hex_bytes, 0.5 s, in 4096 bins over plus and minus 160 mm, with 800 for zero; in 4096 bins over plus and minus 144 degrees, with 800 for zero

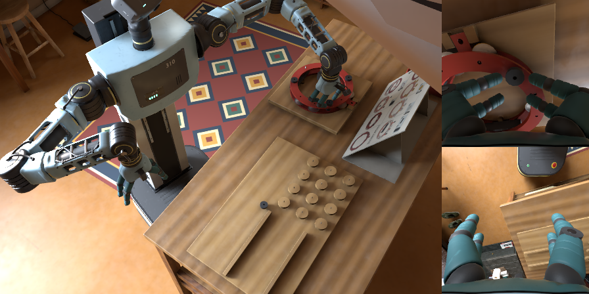R -305 1034 620, 0 100 0, 78 0 62, 112, tips 19 -66 131, 19 66 131, -19 66 131, -19 -66 131. L 304 1193 1043, 1 100 0, -76 1 -65, 34, tips 19 25 109, 19 -25 109, -19 -25 109, -19 25 109. Base. Camera 1248, -6 81 58, 100 7 0

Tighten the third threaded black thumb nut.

8008008008008008000008008008008008008008008008008008008008138628248067FE6A0B2D800800800800800800800800800800800800800800800
